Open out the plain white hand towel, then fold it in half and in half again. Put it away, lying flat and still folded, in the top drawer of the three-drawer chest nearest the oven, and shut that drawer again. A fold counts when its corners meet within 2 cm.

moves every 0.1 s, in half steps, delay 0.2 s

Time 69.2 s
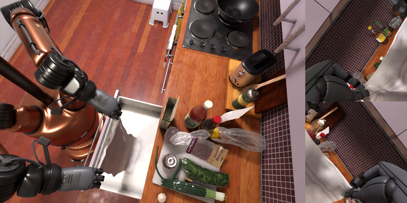C568 R468635245526597498596474494000t513534606i518545606m503541607r490538602e372616288 L478634289523597491411525538000t515468605i514456606m505462553r491464547e401610365

R489564504502500535500 L487564501513500532500
R488564506503500533500 L487564503513500532500
R478564505502500529500e528514519 L478564505512500527500
R470566505500500525500 L470564505509500523500
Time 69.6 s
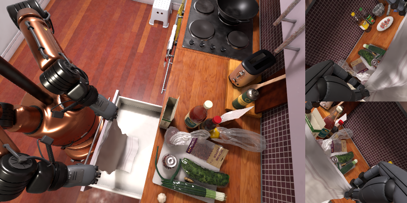C568 R461645247503600500600497494000t513534606i518545606m503541607r490538602e378618291 L472645290502600500408502539000t515468605i514456606m505462553r491464547e407609365

R465564508501500523500 L465564508508500520500
R463564510501500523500e509502525 L465562508510500521500
R463564510501500523500e516508528 L463562508510500521500
R465564510501500523500e517510524 L465564508509500523500
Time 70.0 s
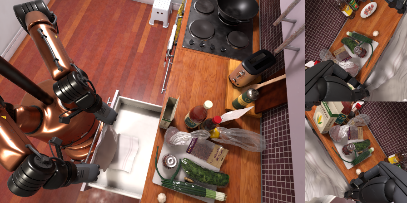C568 R454661248480598501598520494000t513534606i518545606m503541607r490538602e382620295 L465661292480598509410479539000t515468605i514456606m505462553r491464547e411609364

R470564507501500523500e517510516 L468566507508500520500
R474568506501500521500 L472568506508500518500
R478572505501500515500 L478570505505500513500
R485574505500500508500 L485572505503500507500
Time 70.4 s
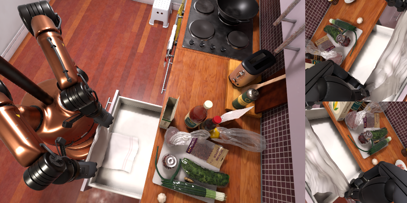C568 R447673250465594502594535495000t513534606i518545606m503541607r490538602e385621300 L457673294467593515414464537000t515469605i514456606m505462553r491464547e414609363

R489572504501500506500 L489572504503500505500
R491574502 L493574503503500505500
R494576501499500504500 L496576501501500504500
R494574501499500506500 L494574501501500504500
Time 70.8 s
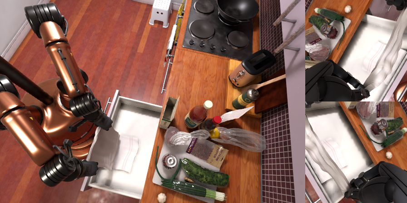C568 R442689251456590503590544495000t513534606i518545606m503541607r490538602e389624302 L453688295459589518418455535000t515469605i514456606m505462553r491464547e421609361

R493574503501500506500 L494574501501500504500
R494572501501500504500e521518488 L496572501501500504500
R496562501 L496562501
R496548501500500502500 L494548501501500502500
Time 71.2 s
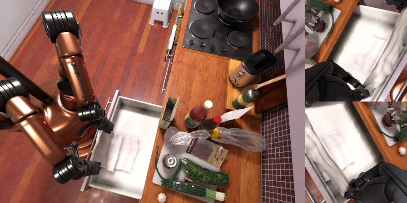C568 R441705252453588503588547495000t513534606i518545606m503541607r490538602e394628302 L451705295456588520420452535000t515469605i514456606m505462553r491464547e433610357

R496524501 L496524501
R500506502 L500506502
hold
hold
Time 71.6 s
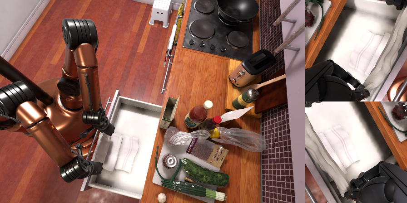C568 R440718252450587503587550495000t513534606i518545606m503541607r490538602e397631301 L450717295453586520421449534000t515469605i514456606m505462553r491464547e446614354

L500500500
hold
hold
hold
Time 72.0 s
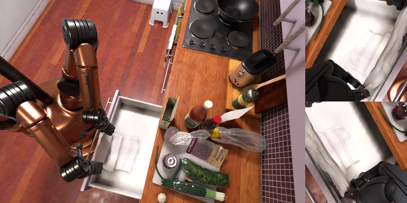C568 R440718252451587503587549495000t513534606i518545606m503541607r490538602e397631301 L450717295454586520421449534000t515469605i514456606m505462553r491464547e446614354

hold
hold
hold
hold
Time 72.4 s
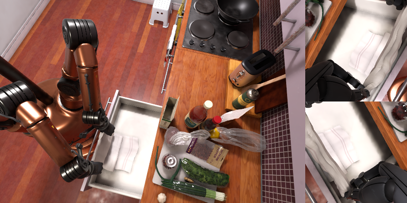C568 R440718252451587503587549495000t513534606i518545606m503541607r490538602e397631301 L450717295454586520421449534000t515469605i514456606m505462553r491464547e446614354

hold
hold
hold
hold
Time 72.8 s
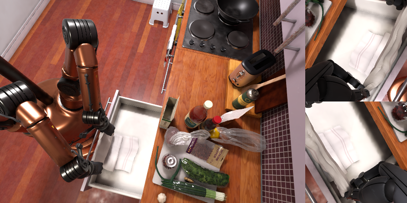C568 R440718252451587503587549495000t513534606i518545606m503541607r490538602e397631301 L450717295454586520421449534000t515469605i514456606m505462553r491464547e446614354

hold
hold
hold
hold
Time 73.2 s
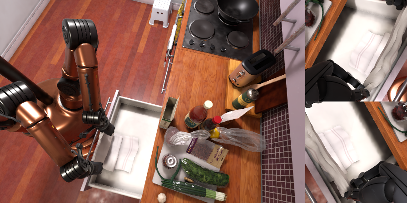C568 R440718252451587503587549495000t513534606i518545606m503541607r490538602e397631301 L450717295454586520421449534000t515469605i514456606m505462553r491464547e446614354

R502512500501500502500 L504512501
R506528499501500504500 L506526499501500502500
R511540498501500506500 L509540498501500504500
R511548498501500506500 L511546498503500507500
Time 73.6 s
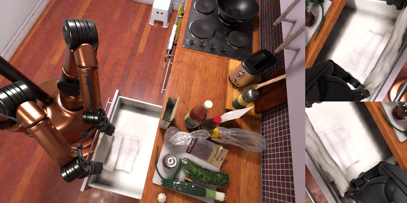C568 R440719252450587503587550495000t513534606i518545606m503541607r490538602e398631301 L450718295454586520421449534000t515469605i514456606m505462553r491464547e447615353

R510550500499500506500 L512548501503500507500
R514548501499500504500 L516548500e557540484
R527540498500500498500 L527542498499500498500
R542534495500500492500 L542534497497500493500
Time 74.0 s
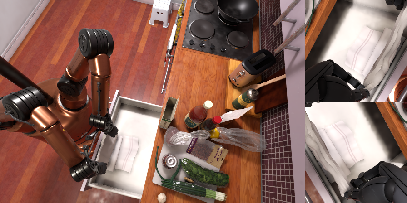C568 R442729252446584503584554495000t513534606i518545606m503541607r490538602e403638299 L452728295450584522423445533000t515469605i514456606m505462553r491464547e459621350

R550530495499500487500 L550528495494500488500
R554524496500500484500 L555524494493500486500
R553526494500500482500 L554526496493500484500
R551530493499500479500 L552530496492500480500
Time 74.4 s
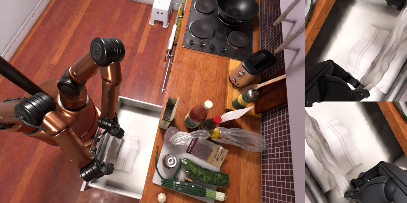C568 R451737251450586503586550495000t513534606i518545606m503541607r490538602e408645297 L461736294454586520421449534000t515469605i514456606m505462553r491464547e467627348

R548536495499502477500 L548536497490500479500
R546538496499502477500 L546538498490500479500
R542540495499500479500e504520466 L543540500492500480500
R538542494499500479500 L539542501492500482500
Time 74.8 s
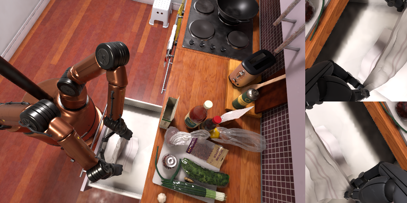C568 R462744250463593503593537495000t513534606i518545606m503541607r490538602e410650292 L473743293465593515415462537000t515468605i514456606m505462553r491464547e472632346

R532544495498502483500 L533544501493498484500
R530544495499502485500 L526544502493498486500
R528546496499502487500 L524546503495498487500
R524546495499502487500 L522546503496498489500
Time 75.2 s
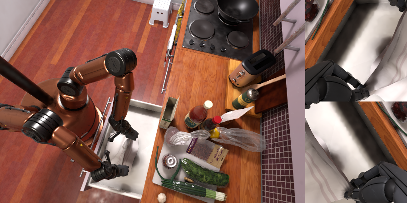C568 R471753249477597501597523494000t513534606i518545606m503541607r490538602e412655285 L482753293478597510411476538000t515468605i514456606m505462553r491464547e479640345

R519544496500502490500 L518544504496500491500
R513542497499500494500 L512542503497500493500
R507540497 L508540502
R504536499 L504538501
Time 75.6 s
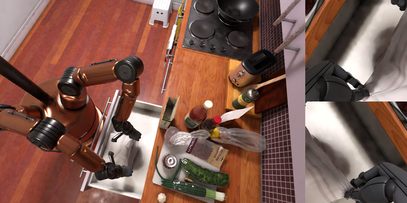C568 R477764248485599501599515493000t513534606i518545606m503541607r490538602e413663279 L486763294486599506409484538000t515468605i514456606m505462553r491464547e486652345

R502530500 L501532502
R502522500 L501522502
R498512500 L500512502
hold
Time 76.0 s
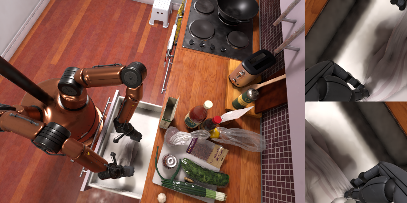C568 R478771248486599501599514493000t513534606i518545606m503541607r490538602e414670277 L487771294487599506409486538000t515468605i514456606m505462553r491464547e490661344

hold
R500500500
R498496500 L498496500
R492480500501500502500 L492480500501500502500
R483460502501500506500 L485460501503500507500
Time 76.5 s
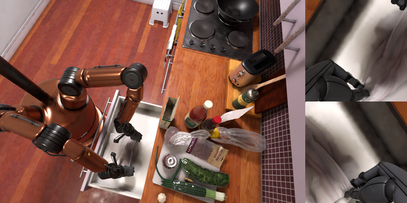C568 R478774248486599501599514493000t513534606i518545606m503541607r490538602e414671277 L488773294487599506409486538000t515468605i514456606m505462553r491464547e490662344

R474442504500500510500 L479442501504502509500
R470428507500498510500e489440530 L473428502504502509500
R466426506501498513500e484438527 L469426501504502511500
R462426506501498515500e485444531 L465426500506502512500
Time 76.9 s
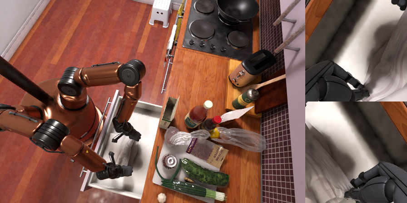C568 R476768248483599501598517493000t513534606i518545606m503541607r490538602e414664281 L486767294484598507409482538000t515468605i514456606m505462553r491464547e487654344

R459428507500498516500e485450540 L464428504507500514500
R457430509502498519500 L460430505508500518500
R455432508502500519500 L454432506508500518500
R453434508502500519500 L451434507508500518500
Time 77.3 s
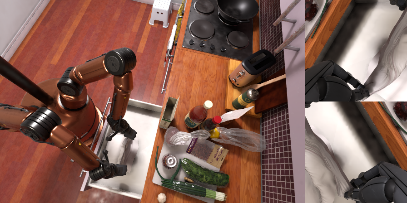C568 R467750250473596501596528494000t513534606i518545606m503541607r490538602e410651287 L477749295475596511412472538000t515468605i514456606m505462553r491464547e475636346

R451436507501500521500 L451434509508500518500
R453442508501500521500 L453442508508500518500
R461472508500500516500 L459474507507500516500
R468510505501500513500 L466510505505500513500
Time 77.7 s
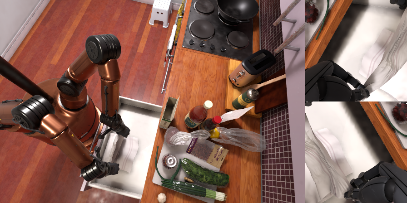C568 R456735251459591503591541495000t513534606i518545606m503541607r490538602e406643295 L467734296462591517416459536000t515469605i514456606m505462553r491464547e462623349

R481542502500500508500 L479542503e542530485
R492560500 L491560502
R498566501 L498564501
R502564500500500498500 L504562501
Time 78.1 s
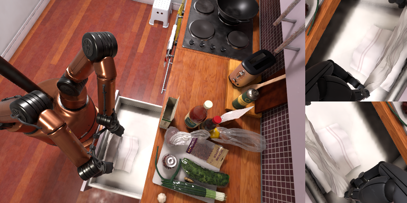C568 R449735253451587503587549495000t513534606i518545606m503541607r490538602e406643298 L459735297454587520420450535000t515469605i514456606m505462553r491464547e463624349

R517552496500500492500 L519554498497500493500
R534542494500500484500 L536544496493500486500
R543538491498500481500 L545536494492500482500
R545536490498500481500 L545536494494500482500
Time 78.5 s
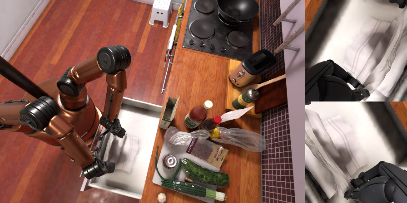C568 R450749252452588503588548495000t513534606i518545606m503541607r490538602e410649295 L461748297456588520420452535000t515469605i514456606m505462553r491464547e473634343

R543536490498500481500 L544536496494500482500
R543536491500500482500e501524459 L544536496492498482500
R539534492500502482500 L536534496491498484500
R533532491500502484500 L531532499493500486500
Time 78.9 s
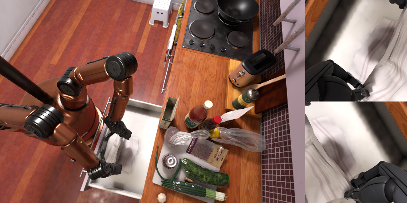C568 R460757250465594502593535495000t513534606i518545606m503541607r490538602e412655288 L471757296467593515414464537000t515468605i514456606m505462553r491464547e479641341

R530530493497502485500 L529532498495500487500
R530530493497502485500 L527534500495498487500
R529532490500502484500 L527532500493498484500
R529532488500502484500 L527532500495498487500
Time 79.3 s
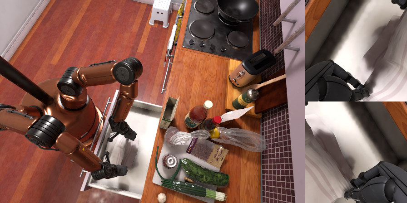C568 R467764249475597502597525494000t513534606i518545606m503541607r490538602e412660281 L478763295477597510411475538000t515468605i514456606m505462553r491464547e485650342

R525524489 L525526500498498491500
R521516490 L521518499
R516510491 L518510500
R510508490 L514508501
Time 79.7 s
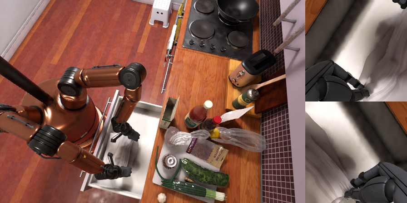C568 R475772247486599501599514492000t513534606i518545606m503541607r490538602e412667274 L485771294486599506408485538000t515468605i514456606m505462553r491464547e489659342

R506504493
hold
hold
hold
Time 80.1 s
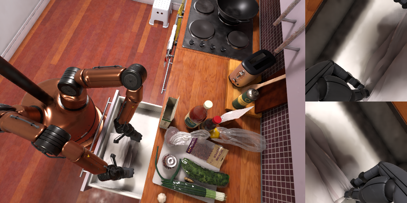C568 R478774246486599501599514492000t513534606i518545606m503541607r490538602e414671275 L488773293487599505408486537000t515468605i514456606m505462553r491464547e489661342

hold
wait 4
R496500499 L493504504
R493500503 L487506505
L491504504
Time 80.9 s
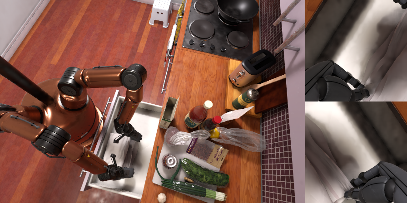C568 R478774246486599501599514492000t513534606i518545606m503541607r490538602e414671275 L488773294487599505408486537000t515468605i514456606m505462553r491464547e490661342

R498498500
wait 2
Rr500501500 L497500503
Rt501513495i499494497m500498497r499506501 Lt499488495i502511495m500500502r500501502
Rt500497498i499506499m500511500r499512501 Lt498502498i500497499m500501506r500501504
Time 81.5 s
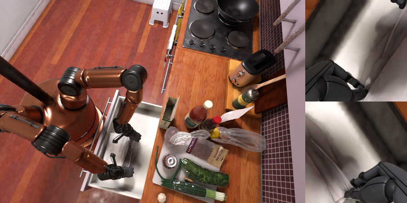C568 R477774247486599501599514492000t513534606i518545606m503541607r490538602e414671275 L486774294487599505408486537000t515468605i514456606m505462553r491464547e490662342

Rt500486499i499513499m500515499r500519501 Lt497512499i499486499m500500506r500502507
Rt499483499i499514499m501517500r500513500 Lt497513500i499485500m500500503r500502506
Rt499486500m501511499r501508499 Lt498511500i499487500m500500502r500501504
Rt500494500i500504500m500505499r501505499 Lt500505500i500495500m500500502r500500502
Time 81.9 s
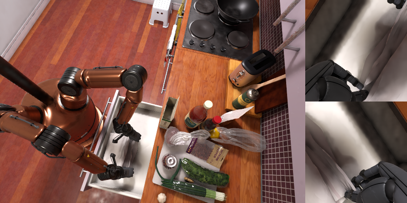C568 R477774246486599501599514492006t513531604i518551605m503550606r489549603e414671275 L486774294487599506408486537001t514471604i514451605m505463558r492465551e490662342

Lt500501500
Li500501500m500500502
Rm500499500
hold
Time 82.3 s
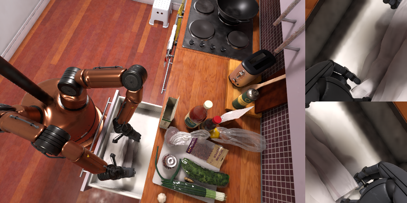C568 R477774246486599501599514492029t513518604i518560605m503560605r490559602e414671275 L486774294487599506408486537018t513481604i513439605m505463560r492466555e490662342

Lm500500501
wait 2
R500500502 L500500500
R500502508 L502504500
R503506515 L504508499
R503512513 L504510499
R501514506 L504508499
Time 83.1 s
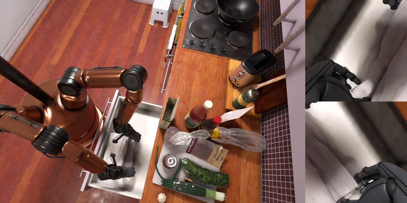C568 R477774247486599501599514492028t513518604i518560605m503559605r490560602e414671275 L486774294487599506408486537017t513481604i513440605m505463562r492466555e490663342

R500510502 L502504500
Rm500501501
Rm500502501
Rt500501500 L500502500i499498501
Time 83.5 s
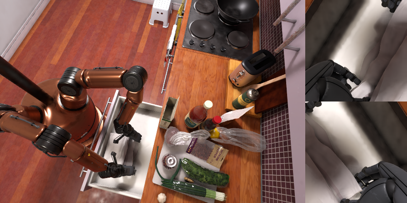C568 R478776249487599501599513492027t513518605i517559605m503558604r490560602e414672276 L487776294487599506408486537016t513481604i513441605m505463562r491466555e491664342

Rt500505500i500497501m500497501r500495500 Lt500495500i499503500
Li500504500
Rt500505500i500496500m500496500r500495500 Lt500495500i500505500
R496506501t500505500i500495500m500495500r500495500 Lt500495500i500504500
Rt500505500i500495500m500495500r500495500 Li500504500
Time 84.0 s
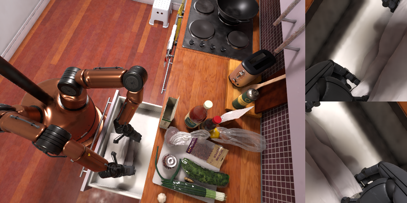C568 R478776249487599501599513492021t513522605i517556605m503555605r490556602e414672276 L487776294487599506408486537011t513478605i513444605m505463562r491466555e491664342

Rt500505500i500496500m500496500r500495500 Lt500495500i501505500
Rt500505500i500495500m500496500r500495500 Lt500495500
Rt500506499i500495500m500496500r500495500 Lt500494500i501505500
R498506500500500500500t500506499i500495500m500496500r500495500 Lt500493499i500505500
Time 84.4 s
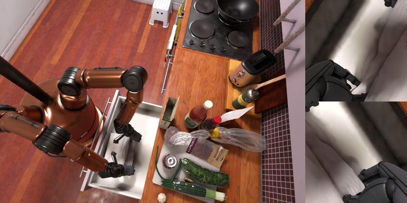C568 R478776249487599501599513492010t513527605i517550605m503550605r490550602e414672276 L487776294487599506408486537006t513474605i513449605m505463562r491466555e491664342

Rt500506499i500495500m500496500r500495500 Lt500493499i500505500
Rt500505499i500494499m500495500r500495500 Lt500492499i501506499
Rt500501500i500493499m500495500r500495500 Li501507499
Ri500498499m500495500r500495500 Lt500494498
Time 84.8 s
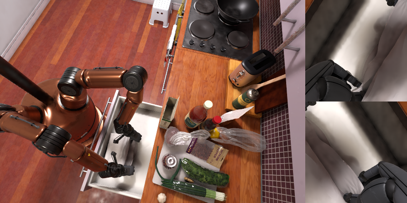C568 R478776249487599501599513492004t513528605i517546606m503546605r490544602e414672275 L487776294487599506408486537001t512471605i513452606m505463562r491466555e491664342

Rm500494499 Lt501487495i502513495m500500498r500500499
Rt500509498i500496499m500498499 Lt502480493i504520492m500500497r500500497
Rt501516495i500492497m501497497 Lt502478492i504521491
Rt502522492i499488496m501496497 Lm500500497
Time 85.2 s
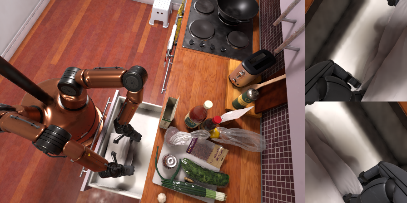C568 R478776249487599501599513492004t513527606i517544606m503542606r490539603e414672275 L487776294487599506408486537000t513470605i513454606m505463562r491466555e491664342

Rt502522492m501495497 Lr500500498
Lm500500497r500500498
Rt502522492 Lr500500498
Ri499489495 Lm500500498r500500498
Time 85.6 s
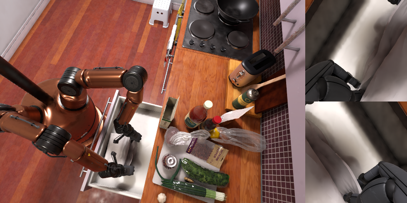C568 R478776249487599501599513492001t513528605i518542606m504542605r490538602e414672275 L487776294487599506408486537000t513469605i514455606m505463558r492466552e491664342

Rm500494497 Lm500500498r500500498
Lm500500498r500499498
Lm500500498r500499498
Lm500499498
Lr500499499
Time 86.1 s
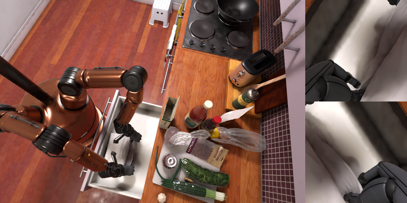C568 R478776249487599501599513492001t512529605i517543606m504543605r490538602e414672275 L487776294487599506408486537000t513469605i514455606m505463554r491465548e491664342

hold
Lr500499499
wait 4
R498488500 L500486500
R498470500 L500468500
R499456498 L500456500498502500500
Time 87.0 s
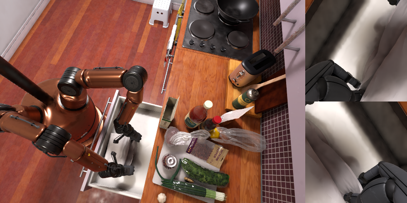C568 R478776249487599501599513492001t512529605i517543606m504543605r490538602e414672275 L487776294487599506408486537000t513469605i514455606m505462553r491464547e491664342

R500452498500498498500 L502452499
R505450497499498496500 L509448496499502496500
R507448496499498496500 L512446493499502494500
R508444494499498496500 L514446493499502496500
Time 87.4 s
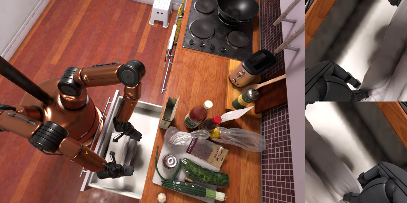C568 R478767249488599501599512493001t512529605i517543606m504543606r490538602e413666277 L488766294488599505409487538000t513469605i514455606m505462553r491464547e487656343

R506448493499498494500e485466494 L512448494497502495500
R503468497e490478491 L507468496
L502490499
hold
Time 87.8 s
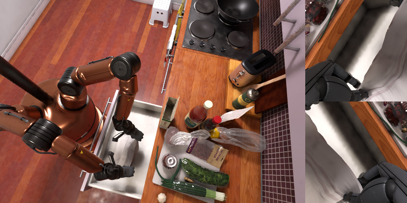C568 R480756247492600500600508494001t513529605i517544606m504543606r490538602e411658278 L490755292492600504409491540000t513468605i514455606m505462553r491464547e482645345

hold
hold
hold
hold
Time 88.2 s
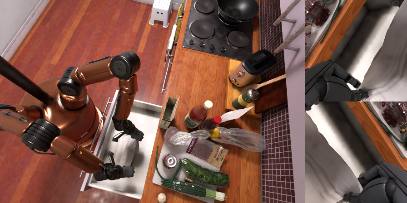C568 R480755247492600500599508494001t513529605i517544606m504543606r490538602e410657277 L491755292492600504409491540000t513468605i514455606m505462553r491464547e481644345

L502500500
hold
L500500500
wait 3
R507480497500500498500 L507480497500500498500
R513458495501500496500 L513458495499500496500
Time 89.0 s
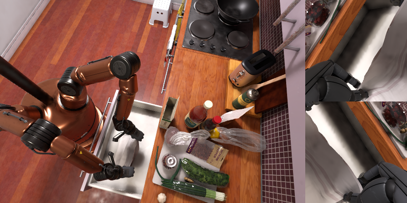C568 R480755247492600500599508494001t513529605i517544606m504543606r490538602e410657277 L491755292492600504409491540000t513468605i514455606m505462553r491464547e482644345

R520438492499500496500 L519438490497500495500
R523430489499500494500 L523428489497500495500
R525424487499500494500 L525424489497500493500
R525424487499500494500 L525424489497500493500
